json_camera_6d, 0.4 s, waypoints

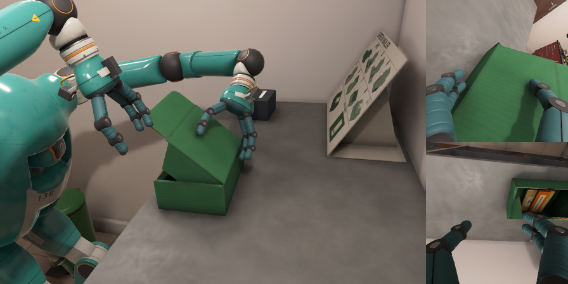R -147 -17 628, 47 82 32, 15 -43 89, 89, tips 0 -54 145, 12 53 147, -12 52 147. L 27 2 803, -30 88 -36, -82 -43 -38, 113, tips 0 66 145, 12 -64 147, -12 -64 147. Base. Camera 1321, -7 -89 -44
{"right": {"position": [-0.147, -0.017, 0.628], "rotation": [-0.870, 0.368, 0.329, 0.154, -0.430, 0.889], "gripper": 0.089, "thumb": [0.000, -0.054, 0.145], "index": [0.012, 0.053, 0.147], "middle": [-0.012, 0.052, 0.147]}, "left": {"position": [0.027, 0.002, 0.803], "rotation": [0.489, -0.186, -0.852, -0.819, -0.434, -0.375], "gripper": 0.113, "thumb": [0.000, 0.066, 0.145], "index": [0.012, -0.064, 0.147], "middle": [-0.012, -0.064, 0.147]}, "base": [0.000, 0.000, 0.000]}

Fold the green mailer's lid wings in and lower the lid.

{"right": {"position": [-0.129, -0.074, 0.702], "rotation": [-0.932, 0.265, 0.247, 0.118, -0.421, 0.899], "gripper": 0.090, "thumb": [0.000, -0.055, 0.145], "index": [0.012, 0.052, 0.147], "middle": [-0.012, 0.053, 0.147]}, "left": {"position": [0.021, 0.005, 0.806], "rotation": [0.460, -0.185, -0.868, -0.839, -0.410, -0.357], "gripper": 0.112, "thumb": [0.000, 0.065, 0.146], "index": [0.012, -0.064, 0.147], "middle": [-0.012, -0.064, 0.147]}, "base": [0.000, 0.000, 0.000]}
